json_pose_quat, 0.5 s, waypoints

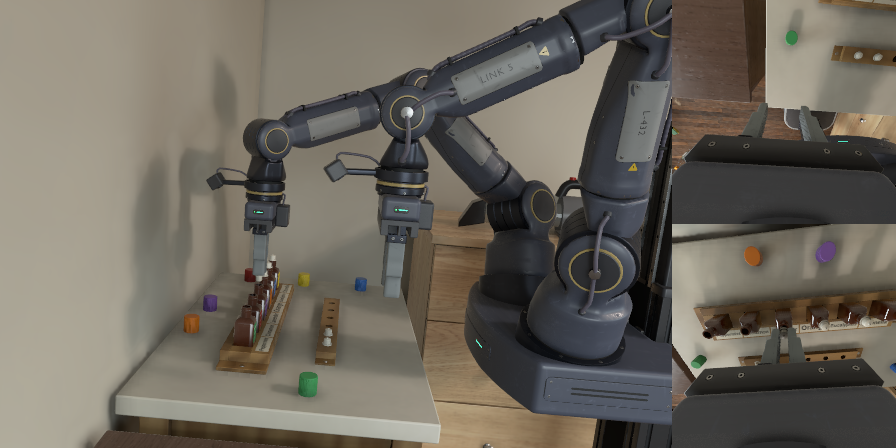R 570 29 113, 0 0 -100, -1 -100 0, 11. L 362 279 172, 0 0 -100, -1 -100 0, 46. Base. Camera 434 1077 383, 1 -99 -17, -100 -2 8
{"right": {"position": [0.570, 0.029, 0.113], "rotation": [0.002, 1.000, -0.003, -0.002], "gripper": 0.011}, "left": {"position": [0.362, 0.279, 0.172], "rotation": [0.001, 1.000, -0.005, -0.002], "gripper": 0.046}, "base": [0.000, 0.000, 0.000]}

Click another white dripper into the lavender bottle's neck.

{"right": {"position": [0.570, 0.030, 0.098], "rotation": [0.001, 1.000, -0.003, -0.001], "gripper": 0.000}}
